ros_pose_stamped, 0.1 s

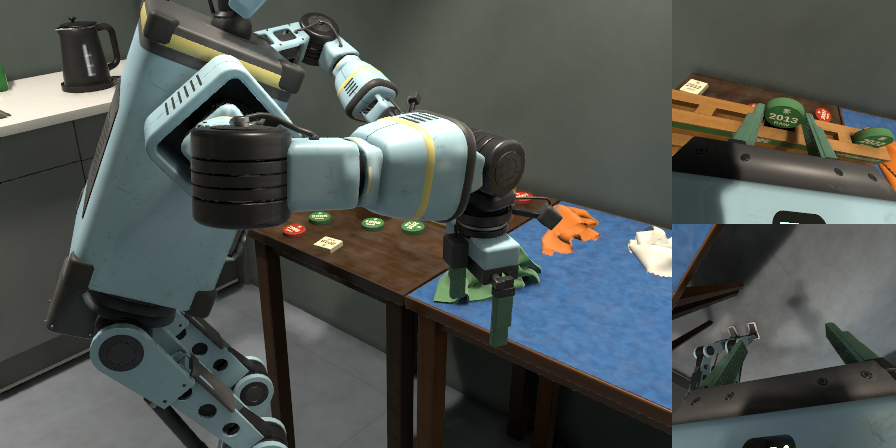R 336 -507 957, 0 0 -100, 0 -100 0, 110. L 623 264 914, 79 45 -43, 50 -87 1, 53. Base. Camera -29 -1198 1442, 23 88 -42, 96 -27 -4
right_pose: {position: {x: 0.3356, y: -0.5069, z: 0.9567}, orientation: {x: 1.000, y: 0.000, z: 0.000, w: 0.000}}
right_gripper: {position: 0.1100}
left_pose: {position: {x: 0.6234, y: 0.2638, z: 0.9138}, orientation: {x: -0.816, y: -0.220, z: -0.517, w: 0.133}}
left_gripper: {position: 0.0529}
base: {forward: 0.0000, left: 0.0000, turn_left: 0.000}

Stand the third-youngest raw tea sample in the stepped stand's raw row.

left_pose: {position: {x: 0.6241, y: 0.2630, z: 0.9088}, orientation: {x: -0.816, y: -0.220, z: -0.517, w: 0.133}}
left_gripper: {position: 0.0419}
base: {forward: 0.0000, left: 0.0001, turn_left: 0.000}
